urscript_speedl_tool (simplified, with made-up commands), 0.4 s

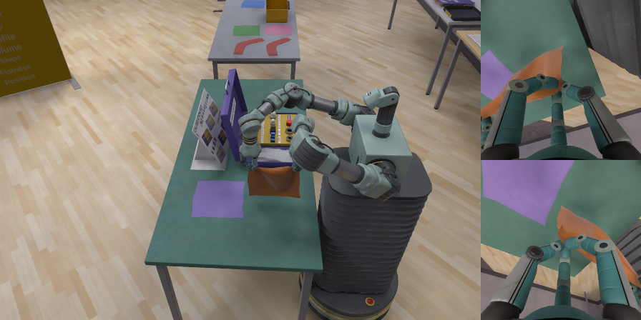R 8 1106 1218, 0 100 0, 100 0 -7, 0, tips 0 0 146, 14 7 139, 0 9 147. L 218 1107 1200, 0 100 0, 100 0 -8, 0, tips 0 0 146, 13 -5 139, -1 -9 147. Base. Camera 1354, -2 66 75, 100 4 0

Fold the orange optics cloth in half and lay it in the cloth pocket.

right: speedl(in_tool([0.076, -0.003, -0.056, 0.01, 0.00, 0.00]), a=5)
right: rq_move(203)
right: set_thumb([0.000, 0.000, 0.000])
right: set_index([0.000, 0.000, 0.000])
right: set_middle([0.000, 0.000, 0.000])
left: speedl(in_tool([0.078, -0.004, -0.060, 0.00, 0.00, -0.02]), a=5)
left: rq_move(203)
left: set_thumb([0.000, 0.000, 0.000])
left: set_index([0.000, 0.000, 0.000])
left: set_middle([0.000, 0.000, 0.000])
set_base([0.000, 0.000, 0.000])
